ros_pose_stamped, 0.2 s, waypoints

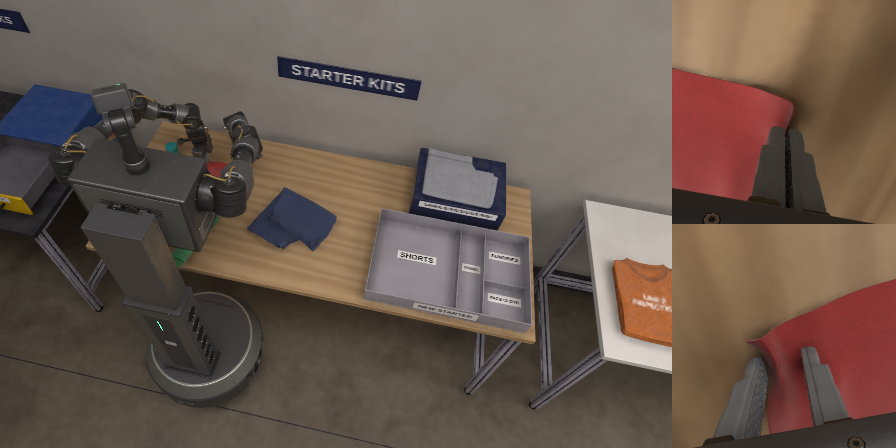R 600 -79 13, -3 0 -100, -100 -1 3, 28. L 599 98 43, 13 0 -99, 99 1 13, 2. Base. Camera -781 -717 1681, 58 8 -81, 21 -98 5
right_pose: {position: {x: 0.6005, y: -0.0794, z: 0.0129}, orientation: {x: 0.712, y: -0.702, z: -0.009, w: 0.011}}
right_gripper: {position: 0.0283}
left_pose: {position: {x: 0.5987, y: 0.0977, z: 0.0432}, orientation: {x: 0.702, y: 0.709, z: 0.046, w: 0.047}}
left_gripper: {position: 0.0018}
base: {forward: 0.0000, left: 0.0000, turn_left: 0.000}

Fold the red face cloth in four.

right_pose: {position: {x: 0.5975, y: -0.0794, z: 0.0087}, orientation: {x: 0.712, y: -0.702, z: -0.009, w: 0.011}}
right_gripper: {position: 0.0233}
left_pose: {position: {x: 0.5992, y: 0.0975, z: 0.0430}, orientation: {x: 0.702, y: 0.709, z: 0.046, w: 0.047}}
left_gripper: {position: 0.0000}
base: {forward: -0.0001, left: 0.0000, turn_left: 0.000}
